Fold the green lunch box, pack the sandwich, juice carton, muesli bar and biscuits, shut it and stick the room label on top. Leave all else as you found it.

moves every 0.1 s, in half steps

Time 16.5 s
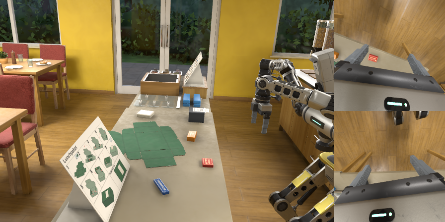C521 R644637656500600500511500401110e693595707 L613640561500600500511500401110e670598520

hold
E507510
E525535
E545564
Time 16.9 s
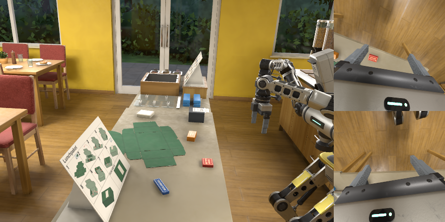C521 R644637656500600500511500401110e693595707 L613640561500600500511500401110e670598520

E558582
E556578
E538554
hold
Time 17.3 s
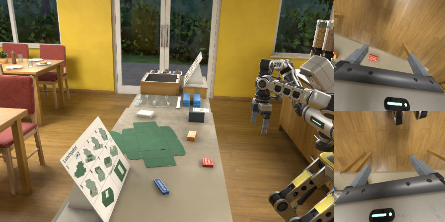C521 R644637656500600500511500401110e693595707 L613640561500600500511500401110e670598520

hold
hold
hold
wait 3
R500494500 L500494500
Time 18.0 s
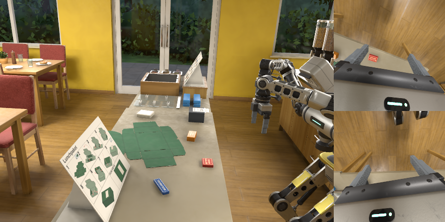C521 R644637656500600500511500401110e693595707 L613640561500600500511500401110e670598520

R500484500e500484500 L500484500e500484500
R500472500e500470500 L500472500e500470498
R500462500e500462500 L500462500e500460500
R500454500e500458498 L500454500e500460502
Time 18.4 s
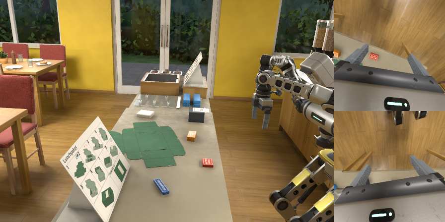C521 R644630656500600500511500401110e694589707 L613633561500600500511500401110e671593520

R500450500e500456498 L500450500e500458502
R500454500e500456498 L500454500e500458502
R500458500e500458500 L500458500e500458500
R500460500e500458500 L500460500e500458500
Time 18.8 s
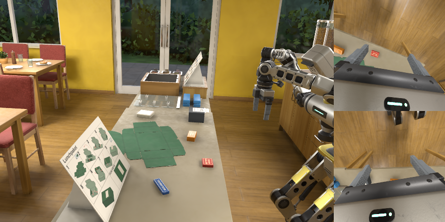C521 R644619656500600500511500401110e694580706 L612622561500600500511500401110e670583521

R500460500e500458500 L500460500e500458500
R500458500e500458500 L500458500e500458500
R500458500e500458500 L500458500e500458500
R500460500e500460500 L500460500e500458500
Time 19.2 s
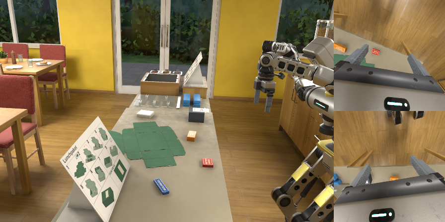C521 R644610656500600500511500401110e694570706 L612613561500600500511500401110e670574521

R500460500e500460500 L500460500e500460500
R500462500e500460500 L500462500e500460498
R500458500e500458500 L500458500e500458500
R500458500e500458500 L500458500e500458500
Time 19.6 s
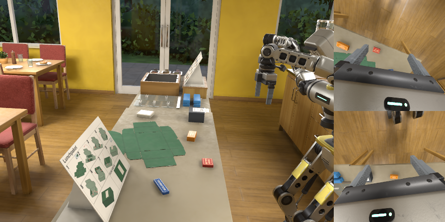C521 R644601656500600500511500401110e694561706 L612604561500600500511500401110e670565521

R500458500e500460500 L500458500e500458500
R500462500e500460500 L500462500e500460498
R500470500e498462504 L500470500e500462496
R500482500e498474504 L500482500e500472496
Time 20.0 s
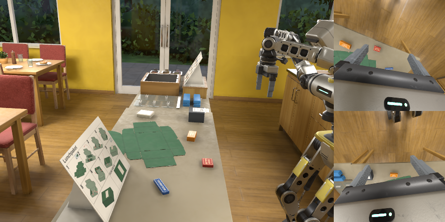C521 R644593656500600500511500401110e694552707 L613597561500600500510500401110e670556520

Re500488502
hold
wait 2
R500498500
hold
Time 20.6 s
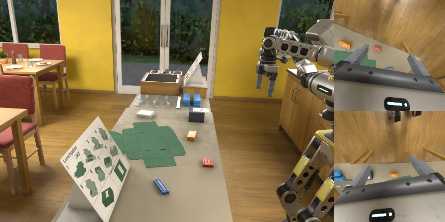C521 R644593656500600500511500401110e693551707 L613596561500600500511500401110e670554520

L499502506504498500500
L498506516508494501500
L499510524514492499500
L498512534520488498500
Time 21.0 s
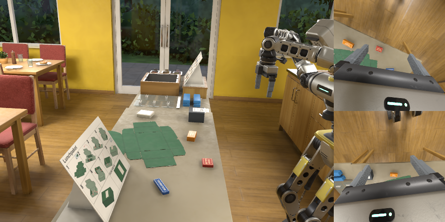C521 R644593656500600500511500401110e693551707 L612597564500600504513504401110e670555519

L499514544526482497500
L500514554531478495500e495512489
L501512564537474492500e495514489
L500506572541468488500e494518485
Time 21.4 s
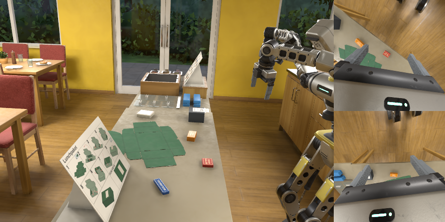C521 R644593656500600500511500401110e693551707 L612601576501596529531527409110e669558517

L502500577546464483500e494522481
L504492579551458477500e494524479
L502482581555452470500e494528477
L500472576559448460500e493530475
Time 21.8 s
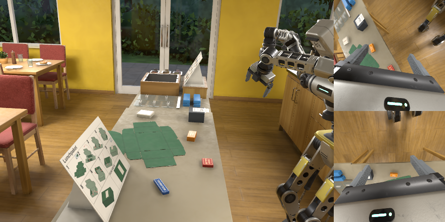C521 R644593656500600500511500401110e694551707 L613599594501578562563548439110e667563513

L494460572562446450500e493532475
L488452561562444442500
L481446548563442432500
L470444533566442423500
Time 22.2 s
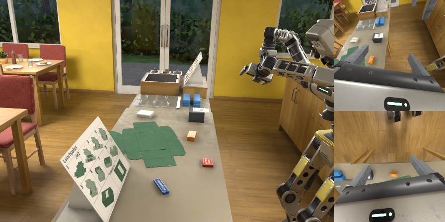C521 R644593656500600500511500401110e694551707 L610589607494542590596528493110e666570508

L460448516567442415500
L448458497566442406500
L442470478567444400500
L437488463569446397500
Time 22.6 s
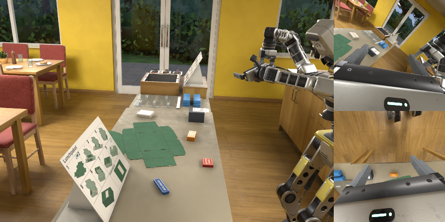C521 R644593656500600500511500401110e693551707 L600580607468507595582453531110e666578502

L435510449569448395500
L438536437568448392500
L447560430568448392500e509544475
L462580426566446392500e510540477
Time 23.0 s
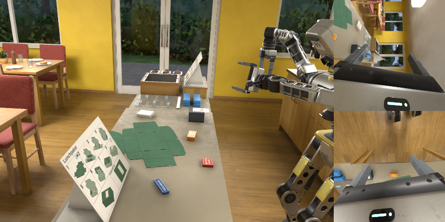C521 R644593656500600500511500401110e693551707 L587587594434502576507401509110e668587496

L476598425563444394500e512538477
L496616425559444398500e512536481
L518626427552444403500
L539628432546442406500
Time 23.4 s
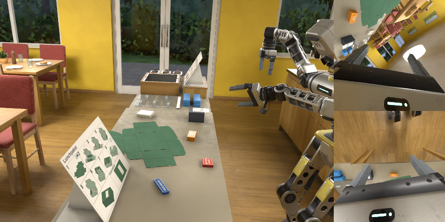C521 R644593656500600500511500401110e693551707 L586612578420533550443431455110e671596491

L557624436540442410500
L573618439531442417500
L585608441522442422500
L595594442515446429500e520522486
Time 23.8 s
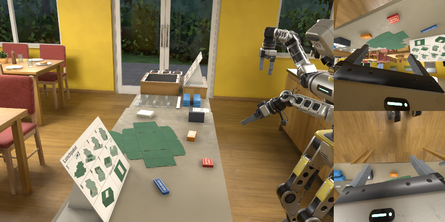C521 R644593656500600500511500401110e694551707 L601638564436571530446486417110e675601487

L599580442509450435500e522524484
L598568446502454440500e520520486
L596554450497458447500e517514490
L591540455495462453500e520510486
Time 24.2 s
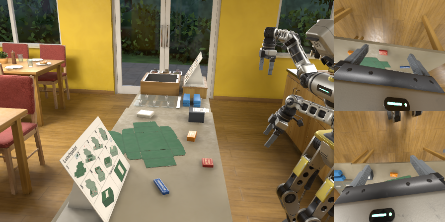C521 R644593656500600500511500401110e694551707 L621652554462591517474507404110e681606483

L583530458492468459500e515510492
L574522464492472465500e515510492
L564516468491478471500e513510493
L553510475492482477500
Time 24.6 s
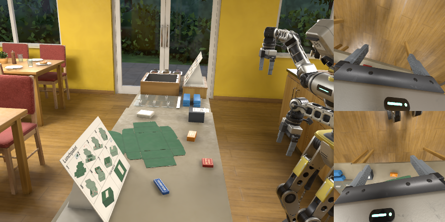C521 R644593656500600500511500401110e694551707 L639658545487599506500506400110e685608481

L540506480494486483500
L528504487493490487500
L517502492497496492500
L506500497
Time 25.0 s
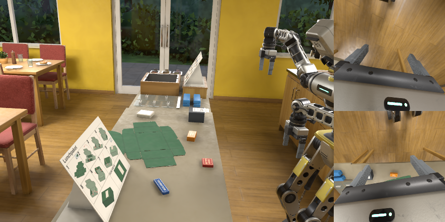C521 R644593656500600500511500401110e694551707 L647659541500600500510500400110e686608480

hold
hold
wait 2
R498500496496504500500
R499502492492508501500
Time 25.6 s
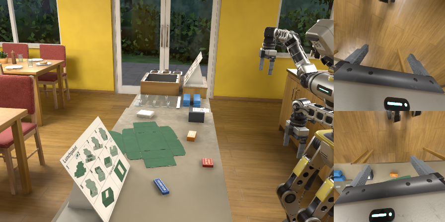C521 R644593655500600500510500401110e693551707 L647659541500600500510500400110e686608480

R497504490486512503500
R495504485482516502500e513508509
R496502481476520501500e517506510
R495500475472526501500e518510516
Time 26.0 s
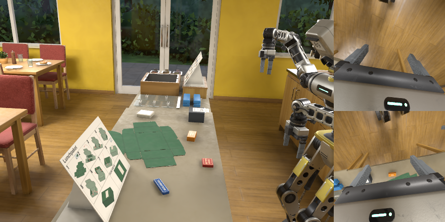C521 R644594652498599485498485401110e696553709 L647659541500600500510501400110e686608480

R491498471466530500500e518516518
R489494467460534500500e520520520
R486488464454538497500e522522522 L500500500
R484480464450542493500e522526524
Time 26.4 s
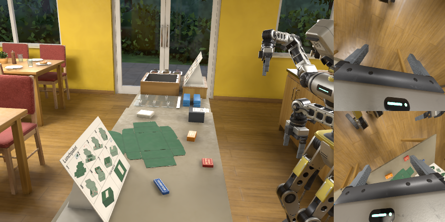C521 R641592645491590458473457414110e700557714 L647659541500600501510501400110e686608480

R480474464445546490500e522530524
R474464465439548486500e521534526
R471454469434550481500e519538526
R466448476428552476500e519542526
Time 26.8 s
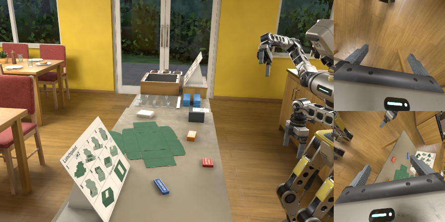C521 R636585637478565427441432456110e705564719 L647659541500600501510501400110e686608480

R461442486425552470500e517544526
R456438497419550465500e514548524
R451438509414548459500e510552523
R447440525412544455500e504552521
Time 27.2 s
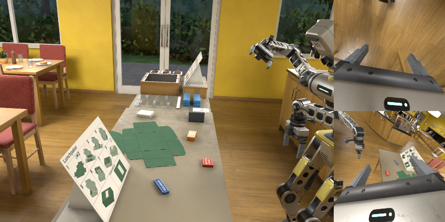C521 R628573636461528413421440516110e708574724 L647659541500600501510501400110e686608480

R444448536409542448500e500552518
R441462546405540444500e496558518
R438480552406536440500
R438500556406532438500
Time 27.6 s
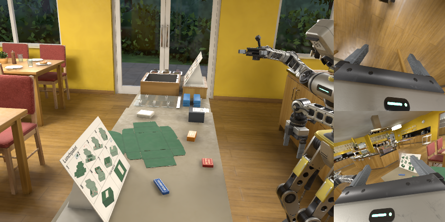C521 R613563646434487426425516564110e707585728 L647659541500600501510501400110e686608480

R440522556406528436500
R444544550408526434500
R449568541411526430500
R455590529411526426500
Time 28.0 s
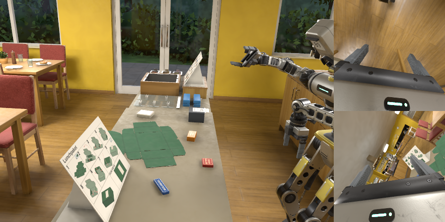C521 R601572657413484454464585538110e702597729 L647659541500600500510501400110e686608480

R460612518408526420500
R469634507407526414500e455540491 Le498500500
R482644496412526414500e455530489
R498640484420528415500e455528487
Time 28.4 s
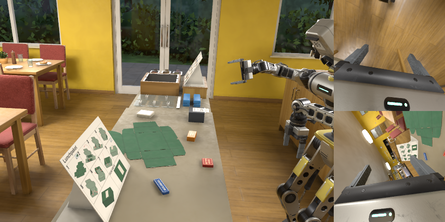C521 R594600658406518472526593472110e692605727 L647659541500600500510500400110e686608480

R513640473428530416500e450524481
R528632467440534419500e450514481
R542620466452536423500e454512481
R552608467462536426500e456510479
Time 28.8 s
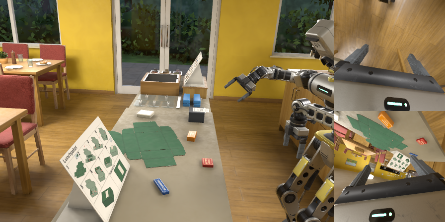C521 R600629651424560476556541427110e682609723 L647659541500600500510500400110e686608480

R562598468471536431500e458508477
R567584473481534436500e462502480
R569570479490532441500e462502478
R568556485498532445500e464498480
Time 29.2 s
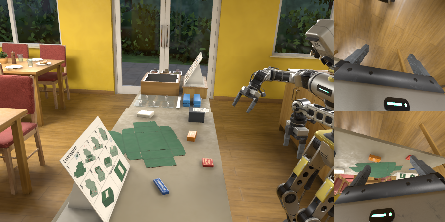C521 R612647646452585479546505411110e673611719 L647659541500600500510500400110e686608480

R565546491503530452500e466496478
R561536496506526458500e472496481
R556528500508522465500e478496484
R548520501509520471500e481496488
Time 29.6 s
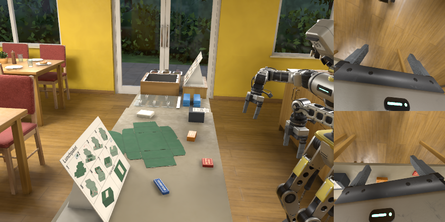C521 R628657644483598490523494403110e667610715 L647659541500600500510500400110e686608480

R540514502511518475500e481494488
R532508503510514479500
R526506505508510485500
R518504504505506490500
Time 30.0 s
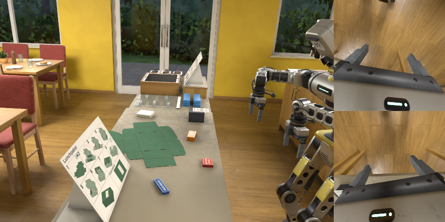C521 R635659645498600498511499401110e664609713 L647659541500600500510500400110e686608480

R510502503
R502500500502502498500
R500500500
hold
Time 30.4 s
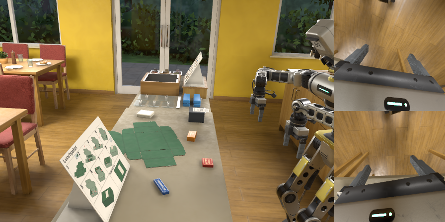C521 R637659645500600500510500400110e663609712 L647659541500600500510501400110e686608480

hold
B503500495
B512500481
B522499463
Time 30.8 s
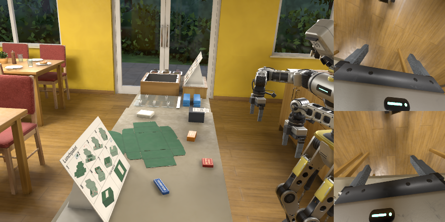C521 R636659647500600500507500400110e664609713 L644659542499600501507501400110e681608481

R498502502 L496502502 B529499453
B529499454
B521499465
B510499483
